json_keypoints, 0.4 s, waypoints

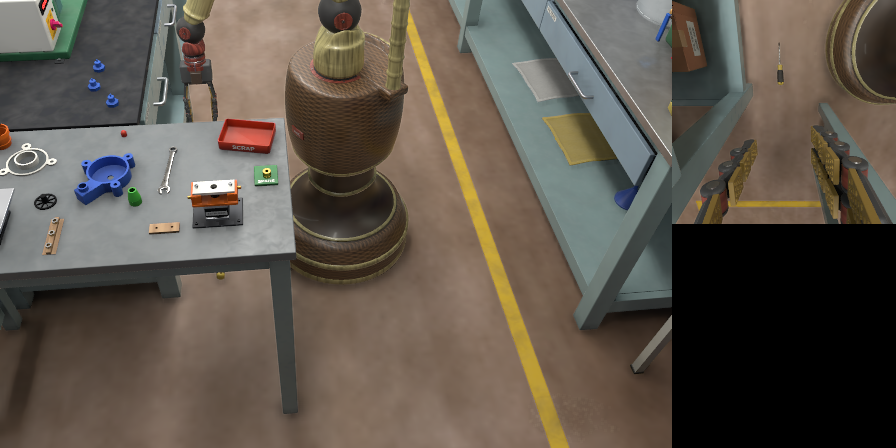R 445 -170 722, 12 17 -98, -86 51 -2, 60. Base. Camera 1147 1310 1974, -44 -51 -74, -77 63 2
{"arm": {"points": [431.2, -190.5, 839.4, 479.6, -190.6, 722.6, 411.1, -149.9, 721.4]}, "base": [0.0, 0.0, 0.000]}

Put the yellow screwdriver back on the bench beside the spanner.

{"arm": {"points": [431.6, -189.9, 769.8, 480.0, -190.1, 653.0, 411.5, -149.3, 651.7]}}
